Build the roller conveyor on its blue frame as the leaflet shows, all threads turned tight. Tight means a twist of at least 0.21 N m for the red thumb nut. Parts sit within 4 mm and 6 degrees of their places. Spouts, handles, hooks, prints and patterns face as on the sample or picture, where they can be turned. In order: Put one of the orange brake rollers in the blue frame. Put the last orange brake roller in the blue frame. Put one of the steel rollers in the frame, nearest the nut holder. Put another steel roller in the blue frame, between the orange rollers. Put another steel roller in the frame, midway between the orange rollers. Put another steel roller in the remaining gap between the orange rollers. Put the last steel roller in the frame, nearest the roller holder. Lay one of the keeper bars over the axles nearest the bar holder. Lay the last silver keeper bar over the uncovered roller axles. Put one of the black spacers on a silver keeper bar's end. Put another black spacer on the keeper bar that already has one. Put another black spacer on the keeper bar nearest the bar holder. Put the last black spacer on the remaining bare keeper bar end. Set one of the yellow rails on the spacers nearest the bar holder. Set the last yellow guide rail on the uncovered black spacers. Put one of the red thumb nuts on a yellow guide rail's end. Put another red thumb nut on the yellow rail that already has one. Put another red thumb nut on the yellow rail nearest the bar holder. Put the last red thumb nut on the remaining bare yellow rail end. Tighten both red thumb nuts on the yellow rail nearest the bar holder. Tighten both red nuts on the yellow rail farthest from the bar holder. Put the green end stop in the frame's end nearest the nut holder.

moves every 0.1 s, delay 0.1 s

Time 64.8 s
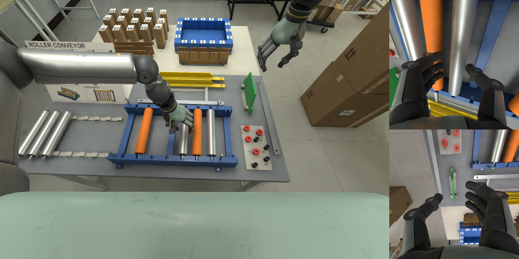C559 R574593377500600500400500500046t500468645i523531646m500531646r477531646e600505307 L491645344528596501404528501044t500532645i523471647m500471647r477470647e405552320 E500560

L502482500500500513500t500501500r500498500e534475513
L503485500500500515500e541470513
L502487499501500514500e539470509
L501489499501500511500e533475505
L500492499e520485502
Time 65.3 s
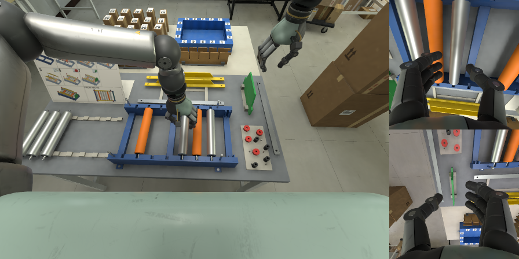C559 R574593377500600500400500500046t500468645i523531646m500531646r477531646e600505307 L491635343506600501400506501047t500533645i523468647m500468647r477468647e421537325 E500560

Le507494500
L498500499500500500500
hold
B500501500
B500508500
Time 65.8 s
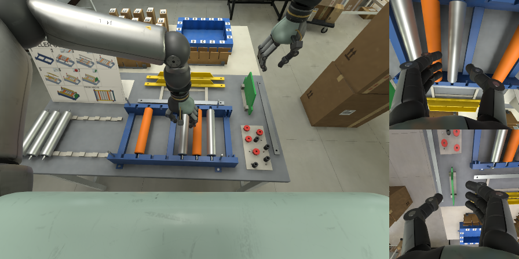C559 R574593377500600500400500500046t500468645i523531646m500531646r477531646e600505307 L492633343501600501400501501047t500533645i523468647m500468647r477468647e426533326 E500560

B500522500
B501537500
B501549500
B501556500
B501555500
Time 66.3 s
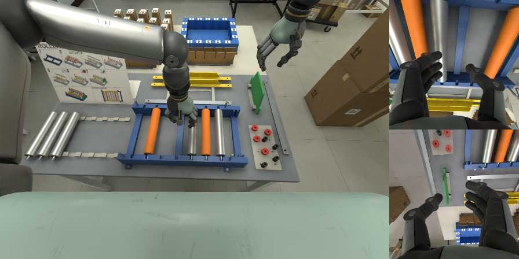C559 R573593378499600500400499500046t500468645i523531646m500531646r477531646e597505308 L490633344501600501400501501047t500533645i523468647m500468647r477468647e422533326 E500560

B501551500
B501541499
B501529500
B501514500
hold
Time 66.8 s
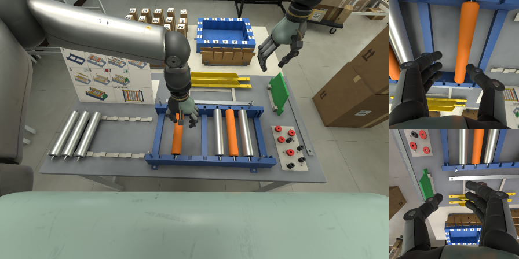C559 R575593377500600500400500500046t500468645i523531646m500531646r477531646e602505307 L493633343502600501400502501047t500533645i523468647m500468647r477468647e427533326 E500560

hold
hold
hold
hold
hold
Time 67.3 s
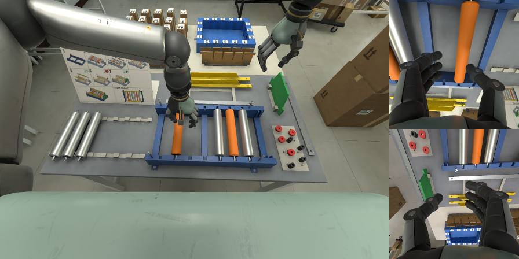C559 R574593377499600500400499500046t500468645i523531646m500531646r477531646e599505307 L491633343501600501400501501047t500533645i523468647m500468647r477468647e425533326 E500560

hold
hold
hold
L493500499
L484501499
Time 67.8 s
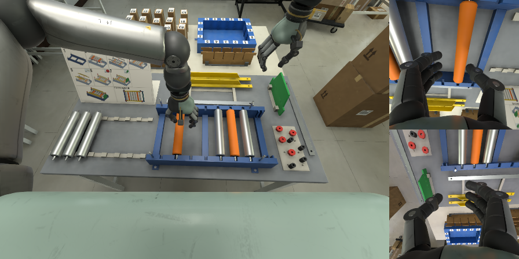C559 R574593377500600500400500500046t500468645i523531646m500531646r477531646e600505307 L492633343501600501400501501047t500533645i523468647m500468647r477468647e425533326 E500560

L471502499
L460503499500500501500
L452503499500500503500
L448504499500500504500e470499487
L448504499500500504500e470497485
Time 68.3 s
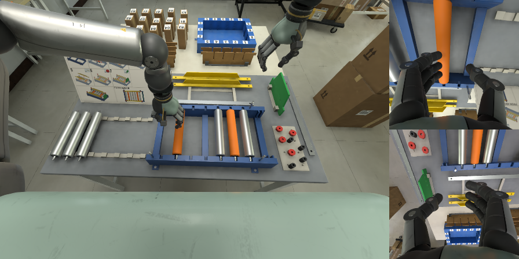C559 R574593377500600500400500500046t500468645i523531646m500531646r477531646e600505307 L475635344499600501400499501047t500533645i523468647m500468647r477468647e412533322 E500560

L448504499500500504500e470499484
L449504499500500504500e473502484
L448504500500500505500e473502483
L448504500500500505500e474502482
L448504500501499504500e476501481
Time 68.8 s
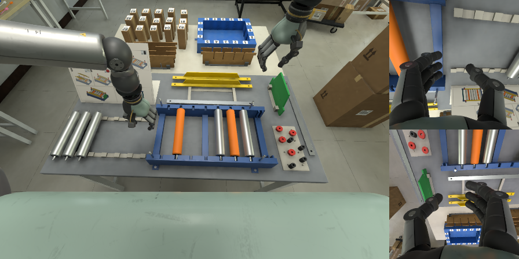C559 R574593377500600500400500500046t500468645i523531646m500531646r477531646e600505308 L446638344491600501400491501047t500533645i523468647m500468647r477468647e395533312 E500560

L448504499501499504500e476503480
L448504500500500504500e477505480
L449505500500500503500e478506479
L449506499500500503500e480506479
L449506499500500504500e482506480
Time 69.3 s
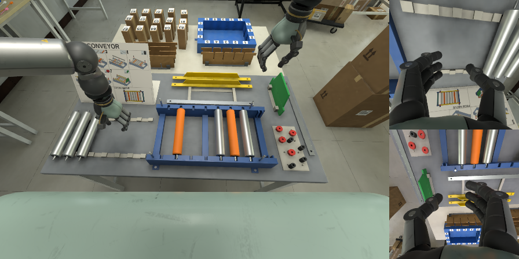C559 R574593378500600500400500500046t500468645i523531646m500531646r477531646e600505308 L416641344485599502401485501047t500533645i523468647m500468647r477468647e380535299 E500560

L450506500501500504500e485506482
L451508500501500504500e488508485
L453511500500500504500e489515487
L462513500500500503500e492516491
L472514500501500503500
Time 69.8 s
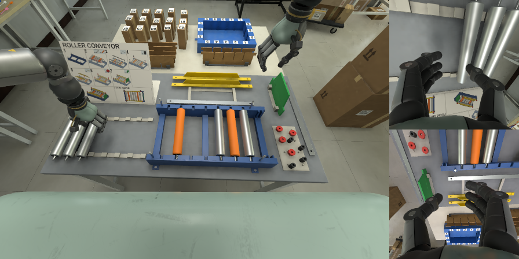C559 R574593378500600500400500500046t500468645i523531646m500531646r477531646e600505308 L388646344478598501402478501047t500533645i523468647m500468647r477468647e371539288 E500560

L486511499
L496508499
L500504499
hold
hold
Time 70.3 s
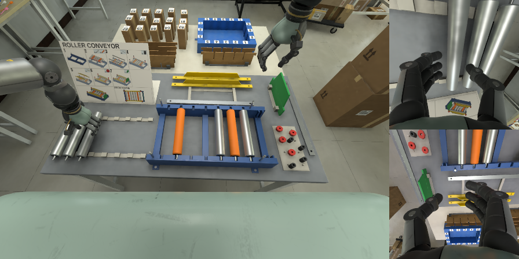C559 R574593378500600500400500500046t500468645i523531646m500531646r477531646e600505308 L380651344475597502403475500047t500533645i523468647m500468647r477468647e370543287 E500560

hold
hold
hold
L502498499
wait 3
L500503499e500506501
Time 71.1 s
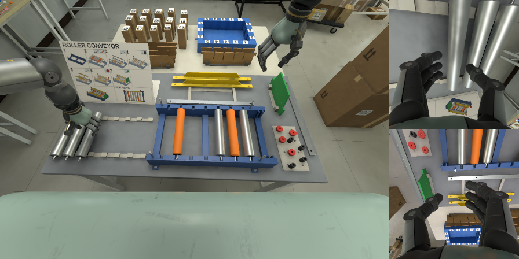C559 R574593378500600500400500500046t500468645i523531646m500531646r477531646e600505308 L380651344475597502403475500047t500533645i523468647m500468647r477468647e370543287 E500560

L498508499e499511500
L496513499e500514502
L496516499e502510504
L496516499e503508506
L496514499e501509502
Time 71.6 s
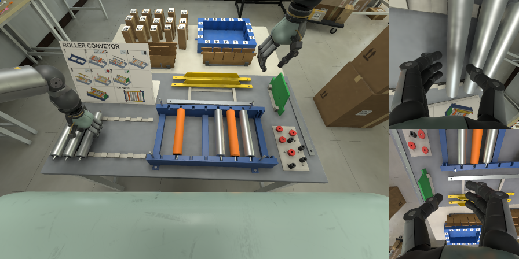C559 R574593378500600500400500500046t500468645i523531646m500531646r477531646e600505308 L378658344475597502403475500047t500533645i523468647m500468647r477468647e370548287 E500560

L497511499e500510500
L498508498t500498500i500502500m500502500r500502500e501509501
L499504499t500495500i500506500m500505500r500505500
L499501499t500495500
Lt500495500i500506500m500505500r500505500
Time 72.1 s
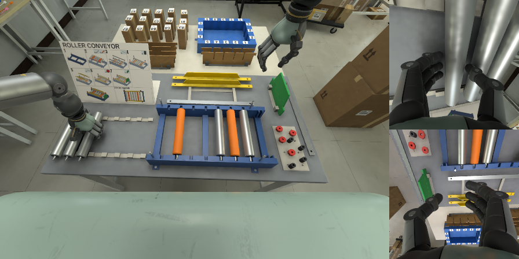C559 R574593378500600500400500500046t500468645i523531646m500531646r477531646e600505308 L377663344475597502403475500042t500531645i523471647m500471647r477471647e370552287 E500560

L500499499t500495500i500505500m500505500r500505500
Lt500496499i500502499m500501500r500502500
Lt500488497i500506498m500505499r500505499
L500498499t500482494i500510497m500508498r500508498
L500493499t500484495i500509498
L501486499i500511498m500509498r500509498
L504475499i500510498
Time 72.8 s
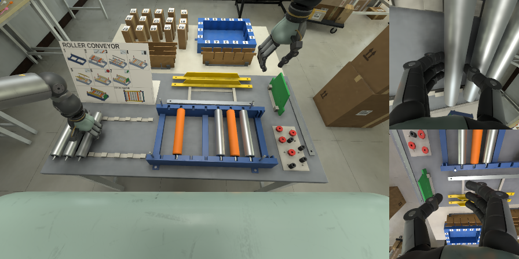C559 R574593378500600500400500500046t500468645i523531646m500531646r477531646e600505308 L376663343475597502403475500035t500526645i523474647m500474647r477474647e369552286 E500560

L509465499t500486496m500508498
L521459500500500499500t500487496i500509498r500508498
L533459499m500507498
L542465499500500498500t500488496r500507498e510482515
L547473499499500496500t500488497e512479517
